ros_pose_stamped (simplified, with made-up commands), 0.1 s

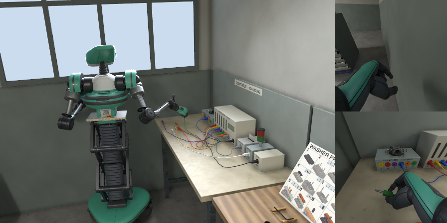R 216 -617 76, 57 -12 -81, -21 -98 0, 2, tips 16 34 124, 16 58 126, 6 45 63, -10 42 57, -22 41 51. L 282 364 100, 57 15 -81, 27 -96 2, 13, tips 15 -27 125, 15 -66 125, 6 -43 74, -10 -40 66, -22 -39 60. Base. Camera -2094 -369 850, 95 -4 -30, -6 -100 -5
right_pose: {position: {x: 0.2160, y: -0.6174, z: 0.0757}, orientation: {x: 0.946, y: -0.102, z: 0.305, w: 0.033}}
right_gripper: {position: 0.0023}
right_thumb: {thumb_x: 0.0156, thumb_y: 0.0340, thumb_z: 0.1240}
right_index: {index_x: 0.0162, index_y: 0.0578, index_z: 0.1256}
right_middle: {middle_x: 0.0064, middle_y: 0.0448, middle_z: 0.0631}
right_ring: {ring_x: -0.0102, ring_y: 0.0416, ring_z: 0.0568}
right_little: {little_x: -0.0216, little_y: 0.0409, little_z: 0.0510}
left_pose: {position: {x: 0.2816, y: 0.3645, z: 0.0999}, orientation: {x: -0.941, y: -0.132, z: -0.310, w: 0.034}}
left_gripper: {position: 0.0127}
left_thumb: {thumb_x: 0.0148, thumb_y: -0.0273, thumb_z: 0.1248}
left_index: {index_x: 0.0151, index_y: -0.0665, index_z: 0.1254}
left_middle: {middle_x: 0.0065, middle_y: -0.0434, middle_z: 0.0740}
left_ring: {ring_x: -0.0100, ring_y: -0.0404, ring_z: 0.0657}
left_little: {little_x: -0.0216, little_y: -0.0392, little_z: 0.0596}
base: {forward: 0.0000, left: 0.0000, turn_left: 0.000}

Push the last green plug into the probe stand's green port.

right_pose: {position: {x: 0.1963, y: -0.6307, z: 0.0833}, orientation: {x: 0.935, y: -0.181, z: 0.301, w: 0.058}}
right_gripper: {position: 0.0000}
right_thumb: {thumb_x: 0.0171, thumb_y: 0.0460, thumb_z: 0.1200}
right_index: {index_x: 0.0182, index_y: 0.0448, index_z: 0.1206}
right_middle: {middle_x: 0.0064, middle_y: 0.0449, middle_z: 0.0626}
right_ring: {ring_x: -0.0102, ring_y: 0.0426, ring_z: 0.0558}
right_little: {little_x: -0.0215, little_y: 0.0418, little_z: 0.0511}
left_pose: {position: {x: 0.2816, y: 0.3644, z: 0.0999}, orientation: {x: -0.941, y: -0.132, z: -0.310, w: 0.034}}
left_thumb: {thumb_x: 0.0150, thumb_y: -0.0273, thumb_z: 0.1243}
left_index: {index_x: 0.0150, index_y: -0.0664, index_z: 0.1254}
left_middle: {middle_x: 0.0064, middle_y: -0.0434, middle_z: 0.0741}
left_ring: {ring_x: -0.0100, ring_y: -0.0404, ring_z: 0.0654}
left_little: {little_x: -0.0213, little_y: -0.0392, little_z: 0.0593}
